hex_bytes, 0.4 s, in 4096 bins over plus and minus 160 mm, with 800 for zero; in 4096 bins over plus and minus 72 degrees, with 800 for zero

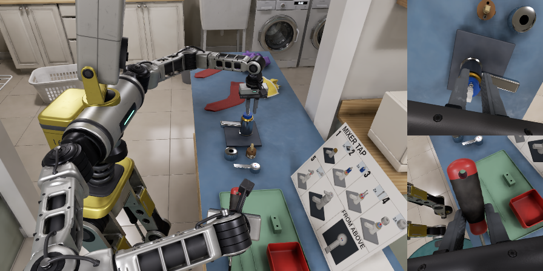R 75 608 454, 13 71 69, 98 -1 -18, 29. L 203 709 1081, 0 100 0, -100 0 -5, 19. Base. Camera 882, 0 62 79, 100 0 0

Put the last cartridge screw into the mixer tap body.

800800800800800800D32BA5816A3D8027FD7B4D43800800800
